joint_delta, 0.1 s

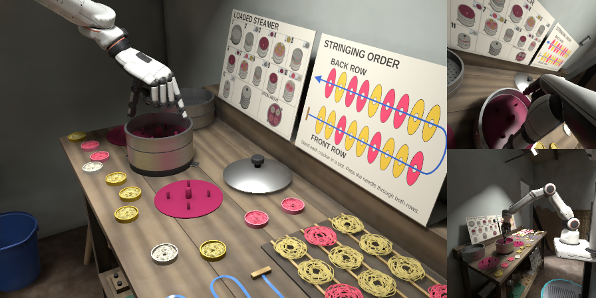R joints -18 29 94 -63 63 83, 702 78 154, 1 0 -100, 58 -82 1, 95, tips 21 -13 176, 24 146 177, 8 62 110, -14 57 93, -30 55 84. Torso joints 527. Base. Camera 97 -898 613, 59 67 -45, 75 -66 -1

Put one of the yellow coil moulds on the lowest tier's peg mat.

R500500500500500500504t500497499i497502499m501501495r500500499l500500500 B500500500
